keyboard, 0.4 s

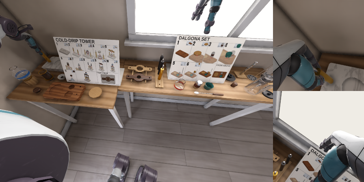R 294 172 489, -1 100 0, 1 0 100, 119, tips 21 -14 152, 30 130 154, 6 130 155. L -759 424 651, -1 100 -1, 62 0 -79, 7, tips 22 -38 153, 24 -75 154, 9 -55 79. Base. Camera 555, 0 83 55, 100 0 0

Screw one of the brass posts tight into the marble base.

L> d2 w1 e29 x7 thumb 0 -4 -2 index 1 4 -2 middle 0 -1 -1
